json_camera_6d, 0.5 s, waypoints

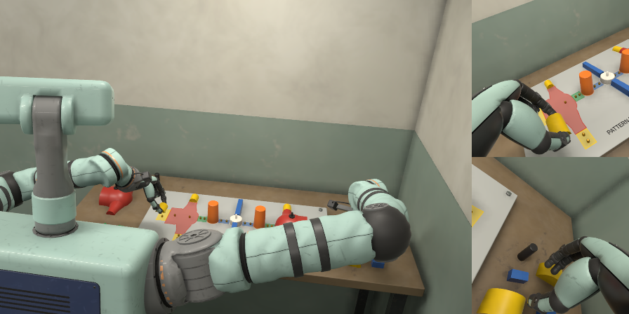R 329 211 1141, -6 89 44, 52 -35 78, 41, tips 13 13 105, 18 67 106, 3 67 106. L -197 128 1143, 41 85 34, -16 43 -89, 15, tips 13 -19 104, 13 -57 105, 5 -37 53. Base. Camera 760, 4 -89 -45
{"right": {"position": [0.329, 0.211, 1.141], "rotation": [-0.850, -0.281, 0.445, 0.523, -0.349, 0.778], "gripper": 0.041, "thumb": [0.013, 0.013, 0.105], "index": [0.018, 0.067, 0.106], "middle": [0.003, 0.067, 0.106]}, "left": {"position": [-0.197, 0.128, 1.143], "rotation": [0.900, -0.306, -0.310, -0.158, 0.435, -0.887], "gripper": 0.015, "thumb": [0.013, -0.019, 0.104], "index": [0.013, -0.057, 0.105], "middle": [0.005, -0.037, 0.053]}, "base": [0.000, 0.000, 0.000]}

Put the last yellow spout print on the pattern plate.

{"right": {"position": [0.370, 0.235, 1.125], "rotation": [-0.977, -0.135, 0.167, 0.210, -0.431, 0.878], "gripper": 0.042, "thumb": [0.013, 0.012, 0.105], "index": [0.018, 0.066, 0.105], "middle": [0.003, 0.066, 0.106]}, "left": {"position": [-0.158, 0.183, 1.172], "rotation": [0.899, -0.311, -0.307, -0.150, 0.442, -0.885], "gripper": 0.000, "thumb": [0.014, -0.029, 0.102], "index": [0.014, -0.048, 0.103], "middle": [0.005, -0.037, 0.053]}, "base": [0.000, 0.000, 0.000]}
